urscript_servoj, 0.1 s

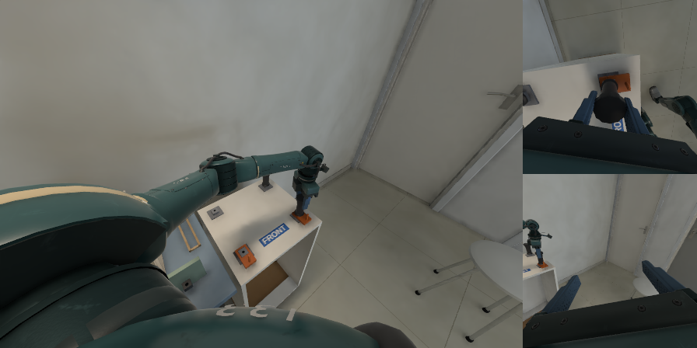R joints -32 8 81 138 110 -73 113, 243 -426 1066, 96 24 -11, 26 -89 38, 110. L joints 67 20 -73 56 -112 85 -8, 582 168 813, -1 -1 -100, -66 -75 1, 45. Torso joints 395. Base. Head 33 39. Camera 99 46 1334, 65 42 -63, 54 -84 0
servoj([-0.5554, 0.1318, 1.4135, 2.4004, 1.9184, -1.2713, 1.9735]) # right
rq_move(0) # right
servoj([1.1622, 0.3512, -1.2747, 0.9699, -1.9566, 1.4755, -0.1435]) # left
rq_move(150) # left
set_torso([0.395])
set_base([0.000, 0.000, 0.0000])
set_head([0.5761, 0.6819])

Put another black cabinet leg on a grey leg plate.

servoj([-0.5551, 0.1367, 1.4097, 2.4032, 1.9125, -1.2676, 1.9801]) # right
servoj([1.1730, 0.3509, -1.3151, 0.9451, -1.9226, 1.4419, -0.6006]) # left
rq_move(173) # left
set_base([0.000, 0.000, 0.0001])
